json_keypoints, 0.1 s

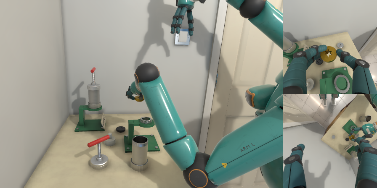R 478 -9 457, 0 0 -100, 0 100 0, 126, tips 0 -75 146, 12 74 147, -12 74 147. L 558 168 184, 58 -61 -54, -79 -59 -17, 30, tips 0 24 145, 12 -15 144, -12 -30 147. Base. Camera 104 734 400, 60 -75 -27, -77 -63 4
{"right": {"points": [478.4, -9.0, 577.3, 478.1, -82.0, 457.3, 478.3, 64.1, 457.3], "thumb": [0.0, -74.9, 145.6], "index": [11.5, 73.6, 146.7], "middle": [-11.5, 73.6, 146.7]}, "left": {"points": [488.3, 241.7, 249.2, 538.2, 153.7, 180.0, 577.1, 183.2, 188.4], "thumb": [0.0, 24.2, 145.1], "index": [11.5, -15.4, 143.9], "middle": [-11.5, -29.6, 147.1]}, "base": [0.0, 0.0, 0.000]}

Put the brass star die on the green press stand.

{"right": {"points": [478.3, -9.1, 577.4, 478.0, -82.2, 457.5, 478.2, 63.9, 457.4]}, "left": {"points": [475.9, 270.7, 230.9, 503.0, 174.4, 162.4, 535.5, 185.9, 167.9], "thumb": [0.0, 13.9, 141.9], "middle": [-11.5, -11.7, 142.2]}}
